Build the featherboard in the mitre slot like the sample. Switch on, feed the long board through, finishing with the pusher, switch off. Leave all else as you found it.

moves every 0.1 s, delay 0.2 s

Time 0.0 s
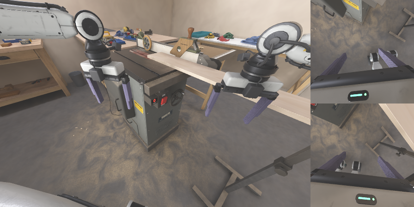C541 R572582319500600500596500474128e616525259 L459577334500600500597500474128e397505292 E515541

hold
R500498500 L500498500
R500494500e500494500 L500494500e500494500
R500488500e500488500 L500488500e500488500
R500483500e500483500 L500483500e500483500
R500479500e500480500 L500479500e500480500
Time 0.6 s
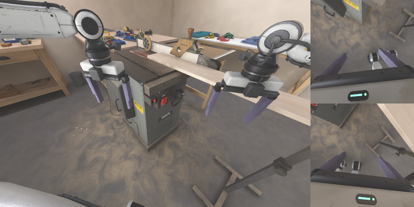C541 R572581319500600500596500474128e616525259 L459577334500600500597500474128e397505292 E515541

R500474500e499477500 L500474500e501477499
R500476500e499478500 L500476500e501478499
R500481500e500481500 L500481500e500481500
R500483500e500482500 L500482500e500482501
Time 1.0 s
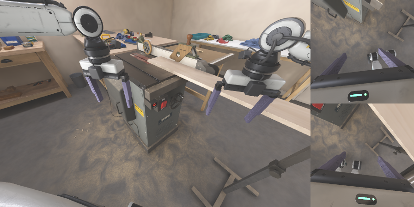C541 R572579319500600500596500474128e616526259 L460575334500600500597500474128e398506292 E515541

R500482500e500482500 L500482500e500481500
R500481500e500481500 L500481500e500481500
R500481500e500481500 L500481500e500481500
R500482500e500481500 L500482500e500481500
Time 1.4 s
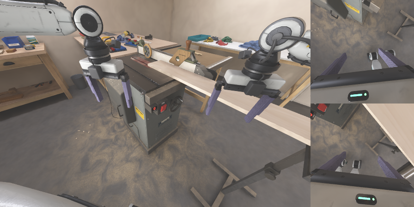C541 R572580319500600500596500474128e616526259 L459575334500600500597500474128e398506292 E515541

R500481500e500481500 L500481500e500481500
R500481500e500481500 L500482500e500481500
R500481500e500481500 L500481500e500481500
R500482500e500481500 L500481500e500481500
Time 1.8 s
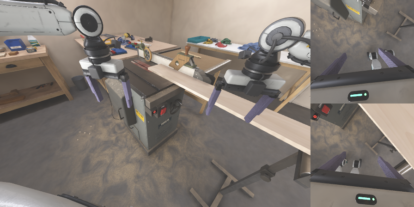C541 R572580319500600500596500474128e616525259 L460575334500600500597500474128e398505291 E515541

R500482500e500481500 L500481500e500481500
R500481500e500481500 L500482500e500481500
R500481500e500481500 L500481500e500481500
R500481500e500481500 L500481500e500481500
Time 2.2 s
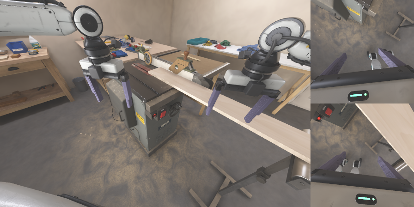C541 R572580319500600500596500474128e616525259 L460575334500600500597500474128e398505292 E515541

R500483500e501482500 L500483500e500482501
R500487500e501483500 L500487500e499483502
R500493500 L500493500e499489501
hold
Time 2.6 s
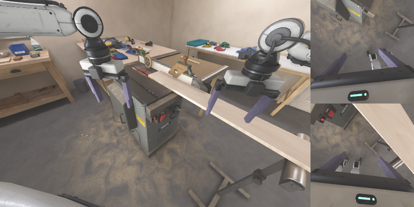C541 R572581319500600500596500474128e616526260 L460576334500600500597500474128e398506292 E515541

hold
hold
hold
hold
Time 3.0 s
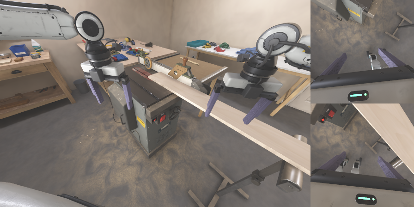C541 R572582319500600500596500474128e616526259 L459577334500600500597500474128e397506292 E515541

hold
L498499501
L495498501501499500500
L491497502501497501500
L487496502501496501500e495497492
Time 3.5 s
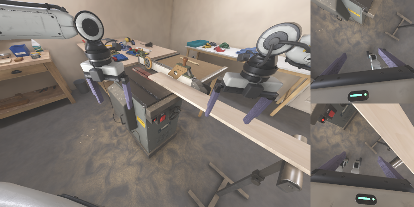C541 R572582319500600500596500474128e616526259 L459577334500600500597500474128e397506292 E515541

L484494503502496501500e492497489
L481493503503495501500e489498488
L478493502503494501500e488498486
L475493501503493501500e487499484
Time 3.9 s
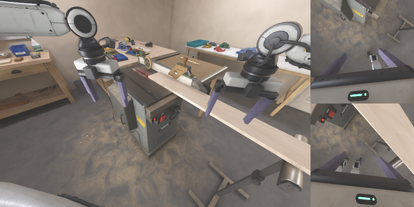C541 R572582319500600500596500474128e616525259 L455576335500600502598501479128e394505289 E515541

L473493501502492501500e486501483
L472493500502492500500e485502482
L471494499503492500500e484503480
L470495497503491500500e483506480
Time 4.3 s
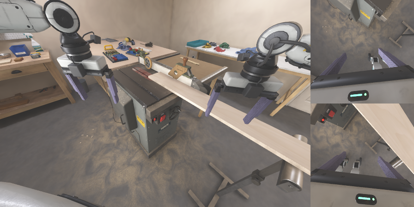C541 R572582319500600500596500474128e616525259 L443572336498600507599503490128e388505282 E515541

L471497495502491499500e483510480
L474499494501491498500e484512481
L476501493501492497500e484515481
L479503492501492497500e485516482
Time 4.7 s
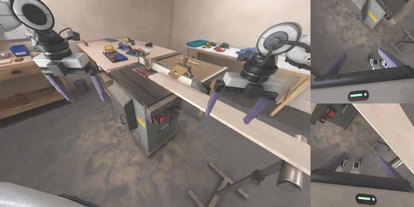C541 R572582319500600500596500474128e616526259 L431570335499599510600501503128e381508273 E515541

L483506492501493496500e486519484
L487508492500494496500e487522487
L492509492500496495500e490524491
L497510494500497495500e491525493
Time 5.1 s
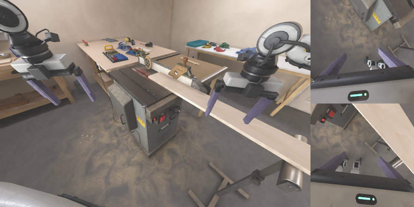C541 R572582319500600500596500474128e616525259 L422571332502599512599496514128e374516265 E515541

L503511494500498495500e494526498
L508512495500499495500e496526501
L513511496500501495500e498526505
L516509498500503496500e500525510
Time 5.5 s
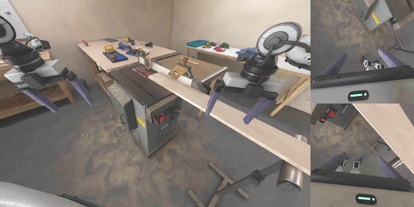C541 R572582319500600500596500474128e616526259 L420576329511599513597487519128e370528262 E515541

L520508499500504496500e503525514
Re499500500 L523506500500505497500e505523516
L525504501501506498500e506519520
L528501502502507499500e509515520
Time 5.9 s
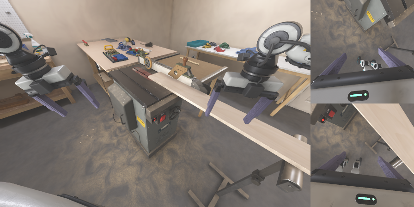C541 R572582319500600500596500474128e616525259 L428580328518598512597480516128e369539265 E515541

L528499501503508500500e510512522
L527497501503508500500e511508522
L525496501503508501500e511505521
L524494501504508502500e511500520
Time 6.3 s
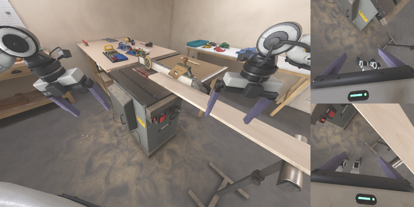C541 R572582319500600500596500474128e616525259 L439581328521597513598478505128e373546274 E515541

L523493501505507503500e514497521
L521492501505507504500e513496520
L519492501505507504500e511493517
L516492501505506504500e511490515
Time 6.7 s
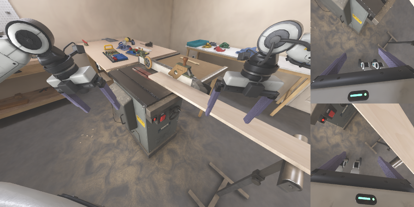C541 R572581319500600500596500474128e616525259 L449579328520597516598481494128e379547284 E515541

L514492501505506504500e511491514
Re500501500 L512493500504505504500e510491512
L510493500504504504500e509491511
Re500499500 L509493501504504503500e508490508
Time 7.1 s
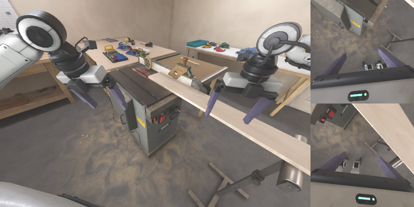C541 R572582319500600500596500474128e616526260 L457575329514596522598490482128e384544291 E515541

L507495501504503503500e506492506
L505496500503502503500e505493505
L504496500502502502500e504495504
L503497500502501502500e502496503
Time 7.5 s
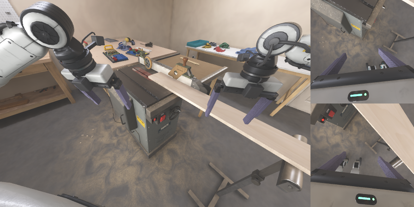C541 R572582319500600500596500474128e616525260 L461572329510596527597497476128e388539295 E515541

L501499500501501501500
hold
hold
hold
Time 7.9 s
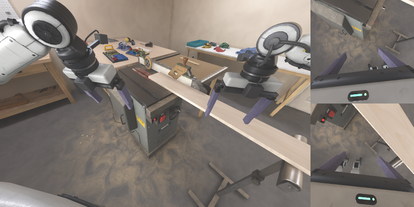C541 R572582319500600500596500474128e616526260 L463571329508595530596500474128e389538297 E515541

hold
R497501500500501501500
R493502500500502504500
R488503499500504507500
R483503499500506509500
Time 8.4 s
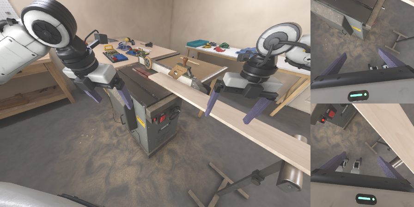C541 R571582319499600500596501473128e616526260 L462571329508595530596500473128e389538296 E515541

R477502499500507512500e504503496
R473502498499509515500e505504495
R469500498498512517500e507507493
R464497499497515520500e506509495 L501499500
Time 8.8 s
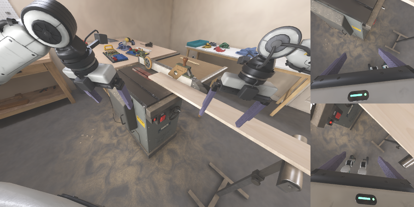C541 R565583319488599500594511467128e617528259 L462571329508595530596500473128e389538296 E515541

R461492500496517523500e508509492
R459487500494519525500e508511492
R459481501491521527500e510513489
R461474503488523530500e509514490
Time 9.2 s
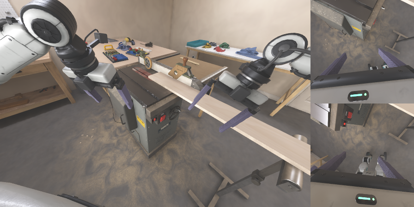C541 R549582318458591503575537446128e620531256 L463571329508595530596500473128e389538297 E515541

R465467506485525532500e510513487
R471462511482527533500e510513486
R479457516479528535500e510514485
R488453521476528537500e510515484
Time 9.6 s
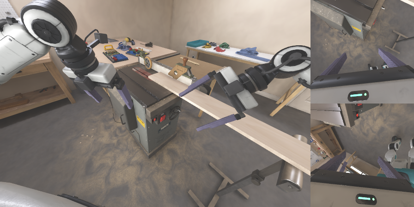C541 R533573319429570508538549421128e624536251 L463571329508595530596500473128e389538297 E515541

R498455526473528538500e509514485
R507461530472528537500e507515486
R513470534472526535500e506514488
R514482536474524533500
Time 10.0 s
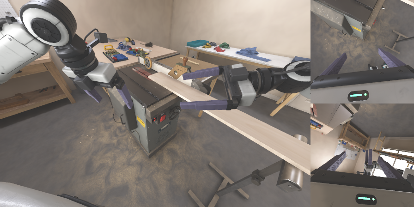C541 R525553327409531527479522405128e628541245 L463571329508595530596500473128e389538297 E515541

R513494536476523530500
R511503534478522527500
R510509530479521525500
R512512527479521524500
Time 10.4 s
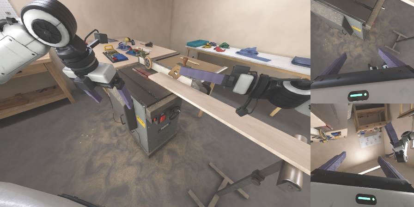C541 R531543344419500559447457427128e629547243 L463571329508595530596500473128e389538297 E515541

R516511523478521526500e495506508
R517508516477520530500e496504507
R519506509476520533500
R521507503474520534500
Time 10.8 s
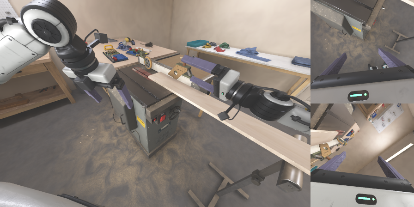C541 R536547355439497579451423459128e627551246 L463571329508595530596500473128e389538297 E515541

R524511497472521535500e499496503
R530517491471523536500e500493501
R538521487471525535500e503491497
R544523483472526533500e504490494
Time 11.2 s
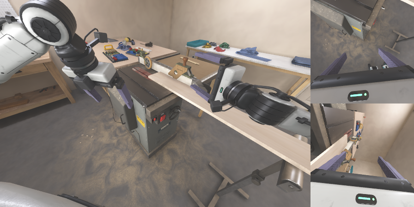C541 R546551357469510595499401510128e626551248 L463571329508595530596500473128e389538297 E515541

R544522478474526531500e505489491
R543520473476527529500e507487488
R538518468478527527500e507489488
R533516464479526524500e505491490
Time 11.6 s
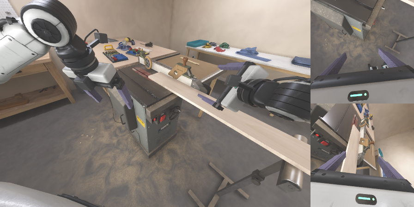C541 R563561350493541591556426537128e628548245 L463571329508595530596500473128e389538297 E515541

R527514461480525521500e505492490
R522511459482524519500e505490490 L500499501
R518510458483522516500e504491489 Le499498499
R514508458484520514500e503492490
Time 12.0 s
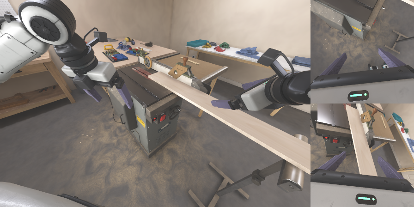C541 R578567334505567574590465525128e631543239 L463570329508595530596500473128e389537297 E515541

R511505460485519512500
R509503462486517510500
R508501466488514508500
R506500469489512506500
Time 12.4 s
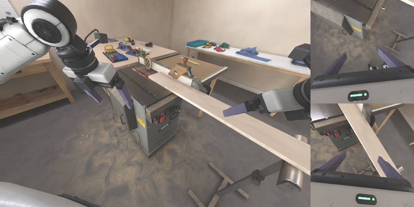C541 R584571316508584553600490500128e633540234 L463571329508595530596500473128e389537296 E515541

R505500473491511504500
R503499477492509503500
R503499482494507503500
R502499487495505502500
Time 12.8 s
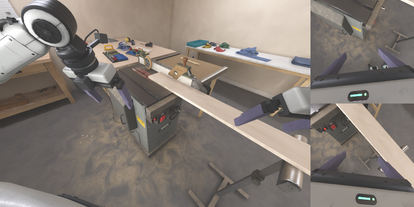C541 R587572303508592539599498484128e634539231 L463571329508595530596500473128e389537296 E515541

R501500491497503501500
R500500496
hold
hold
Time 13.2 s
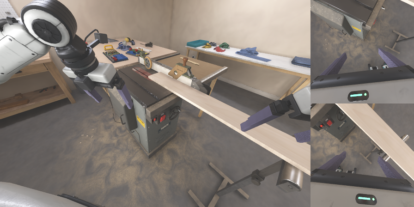C541 R588571295508595530596500474128e634538230 L463571329508595530596500473128e389537296 E515541

hold
B501500502
B502500507
B505500515
B508500524
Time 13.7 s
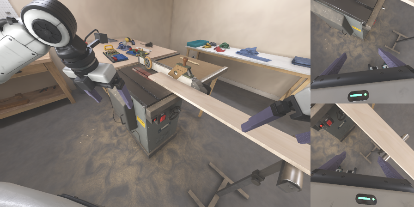C541 R588571295508595530596500474128e634538230 L463571329508595530596500473128e389537297 E515541

B512500532
L499500500 B514501540
R500500501 B517501547
B519501554
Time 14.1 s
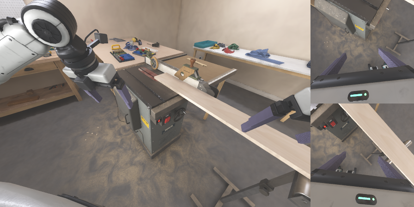C540 R588571295508595530596500474128e634538230 L463571329508595530596500473128e389537297 E515541

R499500501 B521501560
L500501500 B522501566
L499501500500499500500 B524502570
B526502574
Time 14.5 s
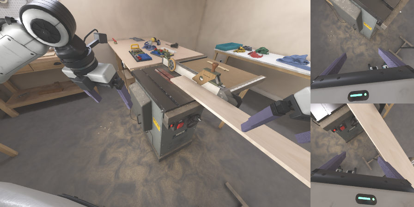C541 R588571295508595530596500474128e634538234 L462571329508595530596500473128e387537295 E515541

B527502577
B528502580
B528502581
L499500500 B528502582
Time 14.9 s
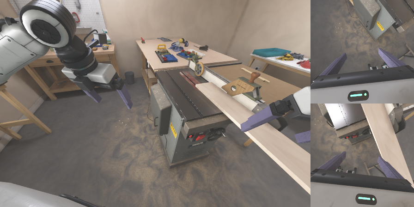C541 R588571295508595530596500474128e634538230 L462571329508595530597500474128e389537296 E515541

B528502581
B528502580
B527502577
B525502574
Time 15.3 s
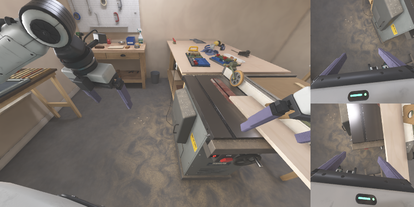C541 R588571295508595530596500474128e634538230 L462571329508595530597500474128e389537296 E515541

R500499500500500500500 B524502570
B523501565
R500500500 B521501560
L501500500 B518501554
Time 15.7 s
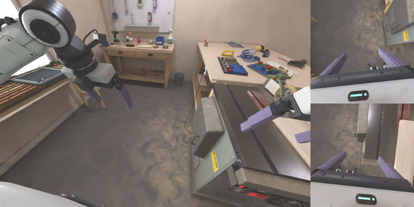C541 R588571295508595530596500474128e634538230 L462571329508595530597500474128e389537296 E515541

B516501547
B514500539
R501500499 B511500532
L501500500 B508500524
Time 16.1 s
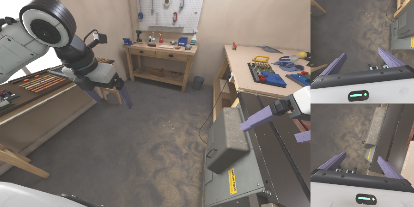C541 R588571295508595530596500474128e634538230 L462571329508595530597500474128e389537296 E515541

B505500515
R500500499 L501500500500501500500 B503500507
B502500501
B504500499
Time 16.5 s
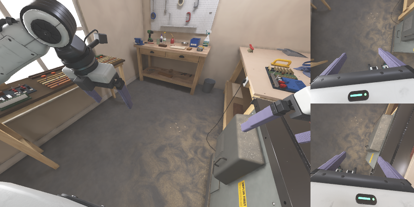C541 R588571295508595530596500474128e634538230 L462571329508595530597500474128e389537296 E515541

B508500498
B513500498
L500500501 B517500497
B521500497
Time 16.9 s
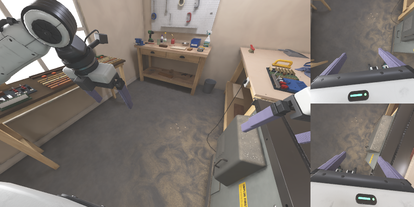C540 R588571295508595530596500474128e634538230 L463571329508595530596500473128e389538297 E515541

B524500496
B528500495
B531500495
B535500494
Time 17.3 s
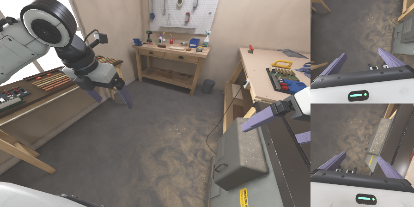C540 R588571295508595530596500474128e634538230 L463571329508595530596500473128e389538297 E515541

B538500494
B541500493
B544499492
B548499492
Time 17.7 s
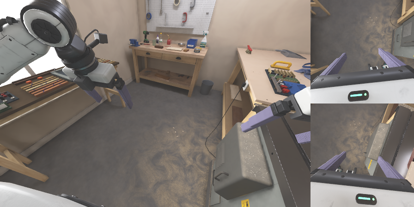C540 R588571295508595530596500474128e635538232 L463571329508595530596500473128e390538299 E515541

B551500492
B554500491
B556500490
B558499490
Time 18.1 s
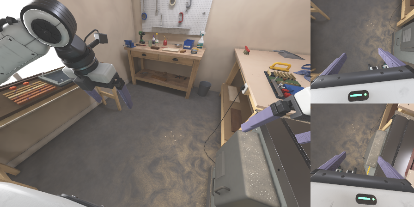C540 R588571295508595530596500474128e635538232 L463571329508595530596500473128e390538300 E515541

B561499490
B563499490
B565500489
R500500500 B567500488
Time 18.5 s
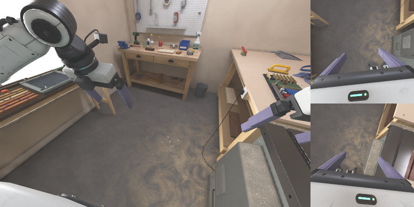C541 R588571295508595530596500474128e635538233 L463571329508595530596500473128e390538300 E515541

B569499488
B570499488
B572499488
B573499488
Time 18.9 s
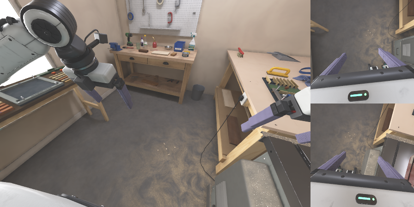C541 R588571295508595530596500474128e634538230 L463571329508595530596500473128e389538296 E515541

B574499488
B574499488
B574499487
B575499487
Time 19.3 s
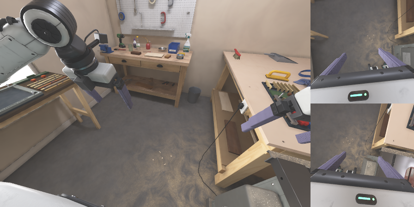C541 R588571295508595530596500474128e634538230 L463571329508595530596500473128e389537296 E515541

B575499487
B575500488
B575500488
B575499487
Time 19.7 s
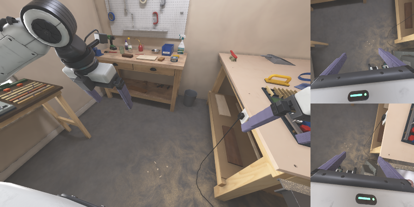C541 R588571295508595530596500474128e634538230 L463571329508595530596500473128e389538296 E515541

B574499487
B572499488
B571499488
B570499488
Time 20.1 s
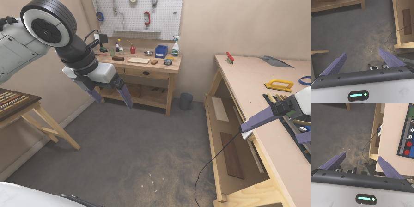C541 R588571295508595530596500474128e634538230 L463571329508595530596500473128e389537296 E515541

B569499488
B567499489
B566500489
B564500489
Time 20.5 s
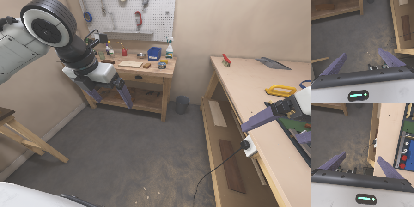C541 R588571295508595530596500474128e635538233 L463571329508595530596500473128e391537301 E515541

B561499490
B558499490
B556500491
B554500491
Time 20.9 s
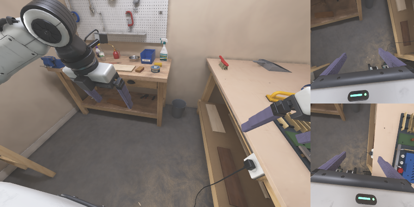C541 R588571295508595530596500474128e635538232 L463571329508595530596500473128e390537300 E515541

B551499491
B548499492
B545500493
B541500493
